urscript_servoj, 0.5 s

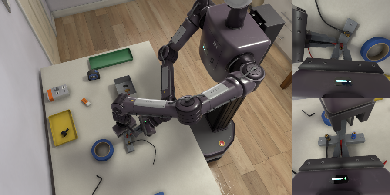R joints 44 -7 -86 66 31 -67 -125, 577 165 28, 82 3 -57, 4 -100 0, 5. L joints 91 17 -110 55 -74 12 61, 613 167 48, 0 0 -100, 93 38 0, 13. Torso joints 708. Base. Camera 628 682 1199, -13 -52 -85, -96 28 -2
servoj([0.7686, -0.1261, -1.5079, 1.1486, 0.5461, -1.1763, -2.1754]) # right
rq_move(243) # right
servoj([1.5859, 0.3011, -1.9246, 0.9520, -1.2900, 0.2050, 1.0637]) # left
rq_move(226) # left
set_torso([0.708])
set_base([0.000, 0.000, 0.0000])

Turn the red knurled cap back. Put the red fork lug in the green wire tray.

servoj([0.7692, -0.1268, -1.5072, 1.1484, 0.5466, -1.1780, -2.1754]) # right
rq_move(255) # right
servoj([1.5677, 0.3107, -1.8777, 0.9480, -1.3155, 0.1696, 1.4132]) # left
rq_move(254) # left
set_base([0.000, 0.000, 0.0001])
